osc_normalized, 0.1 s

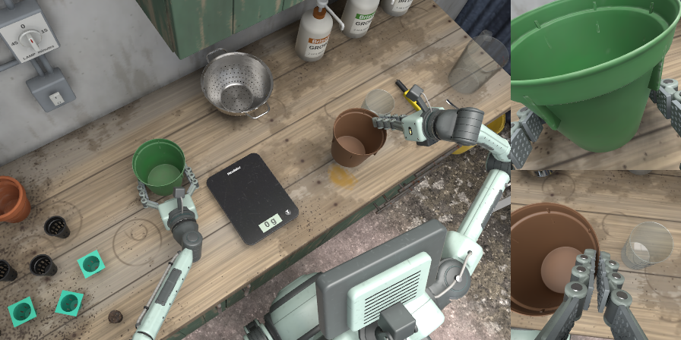R 455 -303 195, 62 6 -78, -6 -99 -12, 3. L 681 199 37, 93 -16 -34, -17 -99 0, 107. Camera 210 298 1116, 30 -27 -92, -55 -83 6

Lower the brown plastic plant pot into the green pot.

[0.003, 0.011, -0.001, 0.000, 0.000, 0.000, 0.99, 0.000, 0.000, 0.000, 0.000, 0.000, 0.000, -0.78]
